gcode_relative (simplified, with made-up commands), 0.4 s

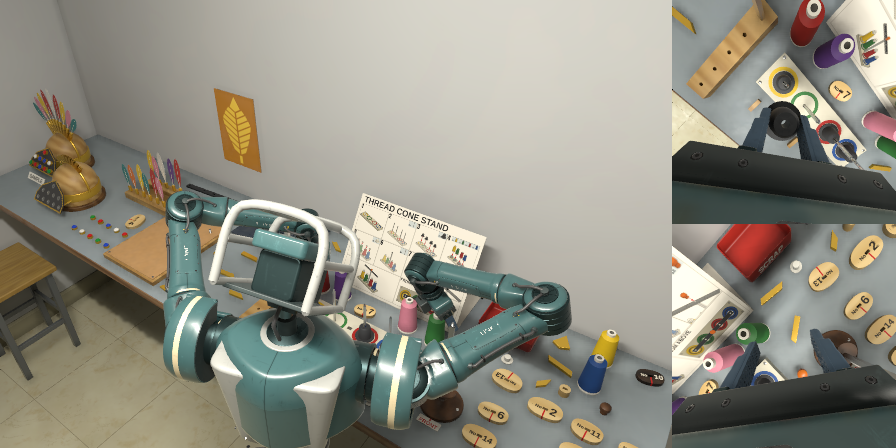R 403 -275 185, 25 -33 -91, -79 -61 1, 68. L 463 106 196, 17 5 -98, 24 -97 -1, 36. Base. Camera -644 -302 1204, 78 23 -58, 27 -96 -2

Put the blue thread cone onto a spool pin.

T1 G91 G1 X6.9 Y-107.4 Z-9.4 A1.0 B0.8 C0.1 S68.0
T2 G91 G1 X-16.2 Y-61.1 Z-3.3 A0.0 B0.0 C0.0 S0.7
